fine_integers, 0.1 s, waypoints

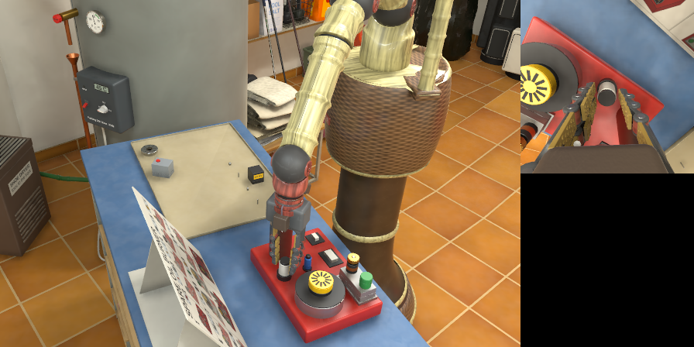R 463 610 102, 0 0 -100, 81 -59 0, 38. Base. Camera 685 1513 997, -14 -81 -57, -99 15 2
46256,60985,10189,-28021,-14164,54,3753,0,0,0

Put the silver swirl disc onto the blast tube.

46240,61021,13534,-28055,-14203,-53,3757,66,34,-1
